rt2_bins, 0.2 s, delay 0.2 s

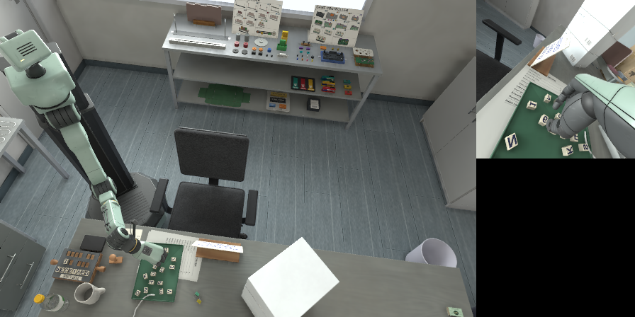R 690 50 69, 0 0 -100, 77 64 0, 13, tips 19 34 148, 21 80 150, 7 53 90, -13 48 79. Base. Camera 1165 103 1500, -43 35 -84, 57 82 5

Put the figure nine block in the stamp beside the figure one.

0 128 128 115 128 128 128 225 128 128 128 128 128 128 128 128 128 128 128 128 128 128 128
